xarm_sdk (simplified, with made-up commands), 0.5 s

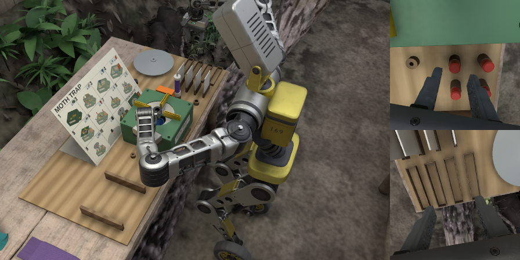R 446 -364 217, 0 0 -100, 100 1 0, 55. L 380 234 96, -1 -1 -100, -97 25 0, 36. Base. Camera -113 1003 1289, 24 -60 -76, -92 -40 3
right.set_servo_cartesian([445.7, -363.6, 216.9, 179.9, 0.0, 90.6])
right.set_gripper_position(428)
left.set_servo_cartesian([380.2, 233.8, 95.5, 179.8, -0.4, -104.6])
left.set_gripper_position(282)
base.move(0.0, 0.0, 0.0)

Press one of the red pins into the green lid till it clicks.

right.set_servo_cartesian([445.8, -363.7, 217.2, 179.9, 0.0, 90.6])
left.set_servo_cartesian([380.2, 234.4, 82.7, 180.0, -0.2, -104.7])
